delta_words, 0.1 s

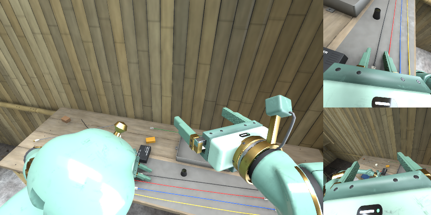R 88 254 288, -37 20 91, 93 10 36, 110. L -73 808 498, 81 58 -6, -7 -1 -100, 35. Camera 823, -1 62 79, 100 1 0

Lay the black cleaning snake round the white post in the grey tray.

R right 0 L up 1 tipaway 0 close 35
